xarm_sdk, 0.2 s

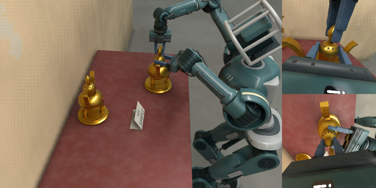R 471 -158 226, 0 -2 -100, -99 -17 0, 27. L 470 -157 182, 96 -28 -3, -28 -96 -1, 58. Base. Camera 279 1133 1021, 17 -75 -64, -98 -22 0
right.set_servo_cartesian([470.8, -157.6, 226.2, 179.8, -1.0, -80.2])
right.set_gripper_position(206)
left.set_servo_cartesian([470.0, -157.4, 182.3, -165.0, -88.2, -31.1])
left.set_gripper_position(448)
base.move(0.0, 0.0, 0.0)

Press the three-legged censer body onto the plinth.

right.set_servo_cartesian([471.8, -158.4, 227.1, 180.1, -1.0, -89.2])
right.set_gripper_position(0)
left.set_servo_cartesian([469.4, -156.8, 181.8, -172.5, -88.0, -23.2])
left.set_gripper_position(374)
base.move(0.0, -0.2, 0.0)
